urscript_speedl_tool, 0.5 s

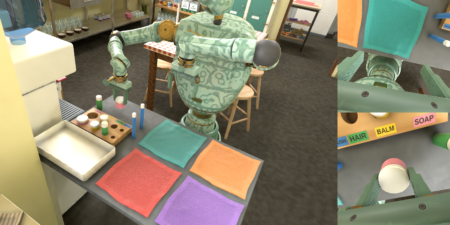R -175 720 1076, 0 100 0, -86 0 51, 53. L 115 539 929, 0 100 0, -87 0 49, 110. Base. Camera 816, 6 58 81, 99 -11 0

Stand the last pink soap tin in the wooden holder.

speedl(in_tool([0.133, 0.088, -0.019, 0.01, -0.01, 0.00]), a=5) # right
rq_move(141) # right
speedl(in_tool([0.000, 0.000, 0.000, 0.00, 0.00, 0.00]), a=5) # left
rq_move(0) # left
set_base([0.000, 0.000, 0.000])
